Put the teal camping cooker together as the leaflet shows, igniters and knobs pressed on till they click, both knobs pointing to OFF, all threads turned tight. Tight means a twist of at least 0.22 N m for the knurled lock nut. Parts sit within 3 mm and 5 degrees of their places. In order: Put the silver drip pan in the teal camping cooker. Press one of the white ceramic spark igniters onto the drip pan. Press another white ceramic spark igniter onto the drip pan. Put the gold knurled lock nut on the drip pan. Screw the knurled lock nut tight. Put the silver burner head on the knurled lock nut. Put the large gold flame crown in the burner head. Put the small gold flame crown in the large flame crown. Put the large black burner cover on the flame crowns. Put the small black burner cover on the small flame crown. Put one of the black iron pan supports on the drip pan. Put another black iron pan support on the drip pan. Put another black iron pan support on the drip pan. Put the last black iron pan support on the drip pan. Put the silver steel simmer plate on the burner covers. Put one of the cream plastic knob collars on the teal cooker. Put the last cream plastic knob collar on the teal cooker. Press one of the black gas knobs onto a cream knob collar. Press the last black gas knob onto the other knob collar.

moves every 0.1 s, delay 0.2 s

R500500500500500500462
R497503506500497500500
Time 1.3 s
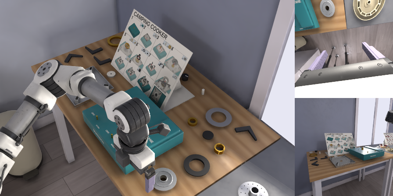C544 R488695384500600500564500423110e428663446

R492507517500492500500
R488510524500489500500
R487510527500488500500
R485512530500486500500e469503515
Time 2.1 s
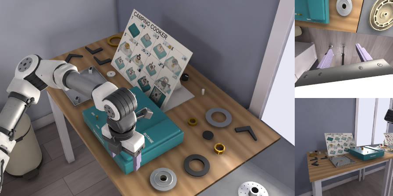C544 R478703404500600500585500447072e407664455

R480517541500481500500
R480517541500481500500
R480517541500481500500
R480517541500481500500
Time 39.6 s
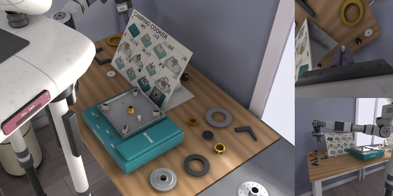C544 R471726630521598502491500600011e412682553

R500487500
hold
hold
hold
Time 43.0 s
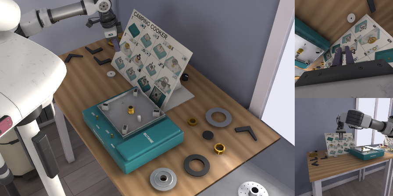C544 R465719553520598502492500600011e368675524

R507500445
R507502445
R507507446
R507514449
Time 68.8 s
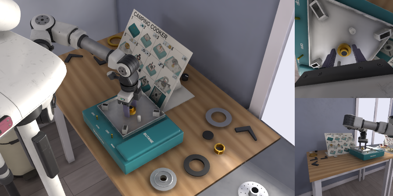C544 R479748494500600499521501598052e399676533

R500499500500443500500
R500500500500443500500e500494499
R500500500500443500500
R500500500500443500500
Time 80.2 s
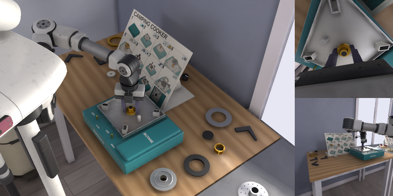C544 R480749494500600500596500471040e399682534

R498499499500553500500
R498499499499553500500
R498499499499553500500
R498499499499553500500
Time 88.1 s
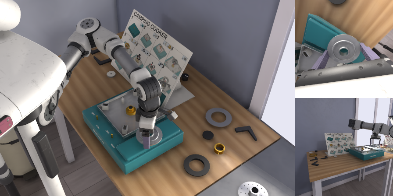C544 R496739459500600500481500402095e438676528

R478497550
R479498550
R479499547
R481502543
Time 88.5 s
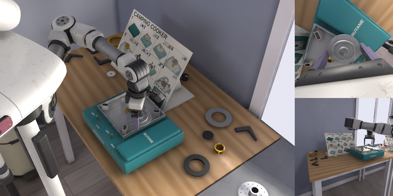C544 R486737479501600499481499402095e414678533

R485506534
R490508523
R495506511
hold
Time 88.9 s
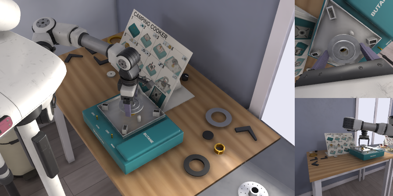C544 R480740493501600499481500402095e399681534

hold
hold
R501501499
R502503499
R502503499
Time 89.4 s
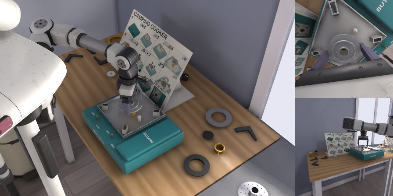C544 R479740494500600500481500402095e398681534

R501502500
R500505500
R500508500
R500510500
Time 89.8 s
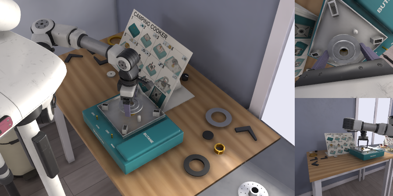C544 R480742494500600500481500402095e399682534

R500509500
R500505499
hold
R500500500
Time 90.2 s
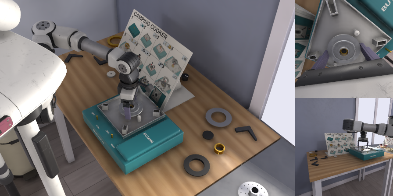C544 R480746494500600500482500402095e399684534

hold
R500500500500500500512
hold
hold
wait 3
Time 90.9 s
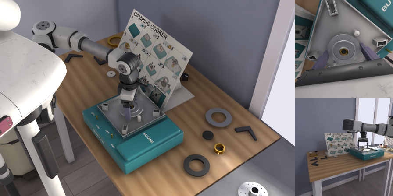C544 R480746494500600500481500402107e399684534

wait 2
R500492500
R500484500
R500477500
R500476500500499500500
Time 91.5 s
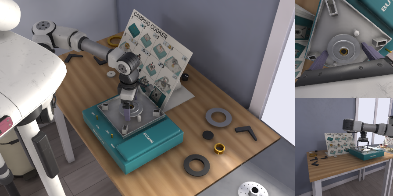C544 R480744494501600500481500402107e399682534

R500478501500498500500
R500482501500498500500
R500489500
hold
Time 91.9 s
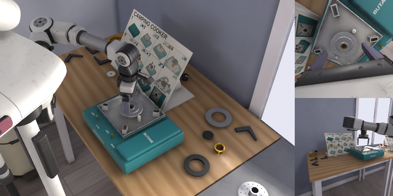C544 R480734494501600500483500401107e398678533

R500500500
hold
B502500501
B510501510
B525503525
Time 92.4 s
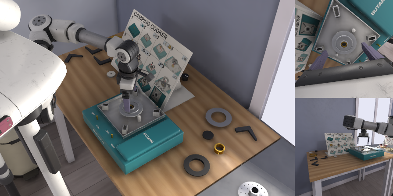C544 R480732494501600500484500401107e398677533

B540506541
B550507550
B551507552
B544506545
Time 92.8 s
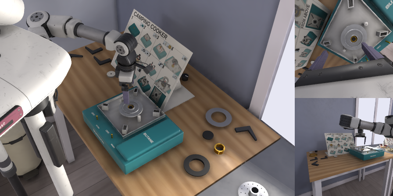C544 R476732513501600500492500400107e390677548

B530504531
hold
hold
hold
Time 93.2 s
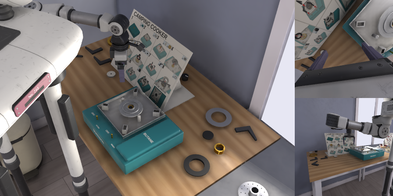C544 R469733539501600500503500400107e381677562

hold
hold
hold
hold
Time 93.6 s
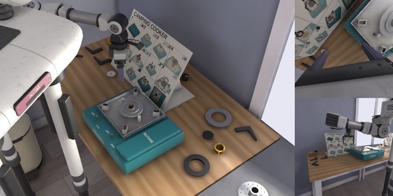C544 R469733538501600500503500400107e382677561

R492500512500495500503
R484500526500490500500
R479500537500486500500
R478500543500484500500
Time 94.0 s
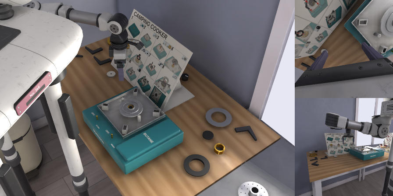C544 R467733541501600500507500400107e377677559

R477501548500483500500
R476501550500482500500
R477500552500482501500
R479500553501481501500
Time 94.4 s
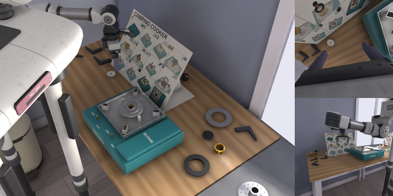C544 R459733557501600500527500404110e368679556

R482500554501481500500
R485500554501481500500
R488500555500481500500
R492500556500481501500
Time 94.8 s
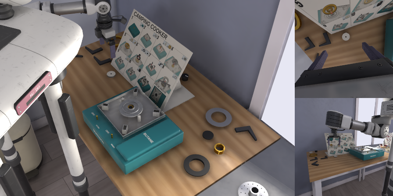C544 R449733581501600500555500416110e363679553

R497501556501481501500
R502500556501481500500
R508500556501481500500
R513501555501481500500
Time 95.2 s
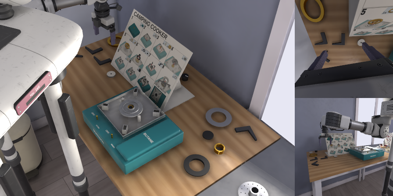C544 R445733604500600500575500434110e371680557

R517503554501482500500
R518506553501482500500
R517513548501483501500
R514522540501485501500
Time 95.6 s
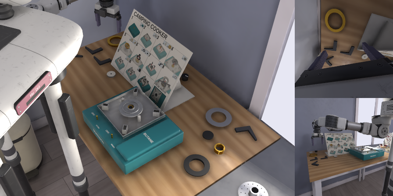C544 R450733627500600499590499457110e391681564

R510531527501488500500
R506537515501492500500
R504541506501495500500
R503541502501496500500
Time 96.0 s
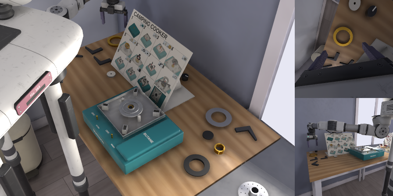C544 R454743642500600499597500476110e407688566

R501535500501497500500
R500528500
R500515500
R501505500
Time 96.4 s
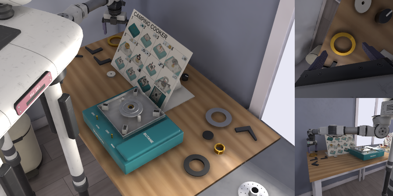C544 R454757643500600500598500481110e408694566

R501500500
hold
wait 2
R500500499
hold
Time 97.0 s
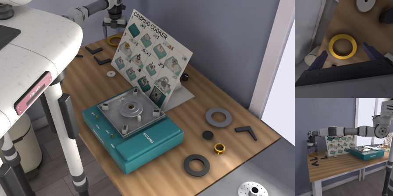C544 R455761643500600500598500481110e408696566

R500500499
hold
hold
hold
